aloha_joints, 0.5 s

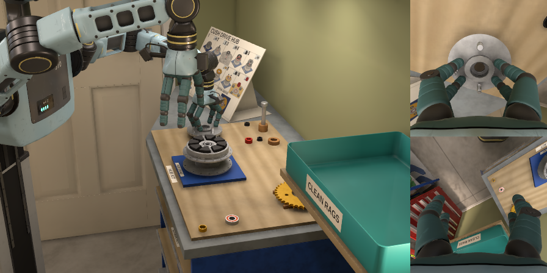R joints 132 17 -126 49 -47 102 114, 561 -191 372, 0 0 -100, 0 100 0, 112, tips 19 -66 131, 19 66 131, -19 66 131, -19 -66 131. L joints 58 86 -68 101 -94 80 -112, 412 464 53, 0 0 -100, -60 -80 0, 50, tips 18 33 131, 19 -33 131, -19 -33 131, -19 33 131. Torso joints 717. Base. Camera 909 -1187 785, -26 87 -41, 96 29 0
[1.008, 1.508, -1.194, 1.756, -1.645, 1.394, -1.960, 0.45, 0.018, 0.033, 0.131, 0.019, -0.033, 0.131, -0.019, -0.033, 0.131, -0.019, 0.033, 0.131, 2.303, 0.292, -2.199, 0.859, -0.820, 1.777, 1.990, 1.00, 0.019, -0.066, 0.131, 0.019, 0.066, 0.131, -0.019, 0.066, 0.131, -0.019, -0.066, 0.131, 0.717, 0.000, 0.000, 0.000]

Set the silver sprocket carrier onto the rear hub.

[0.997, 1.504, -1.200, 1.750, -1.648, 1.376, -1.962, 0.49, 0.019, 0.034, 0.131, 0.019, -0.033, 0.131, -0.019, -0.033, 0.131, -0.019, 0.034, 0.131, 2.302, 0.289, -2.199, 0.855, -0.820, 1.778, 1.989, 1.00, 0.019, -0.066, 0.131, 0.019, 0.066, 0.131, -0.019, 0.066, 0.131, -0.019, -0.066, 0.131, 0.717, 0.000, 0.000, 0.000]
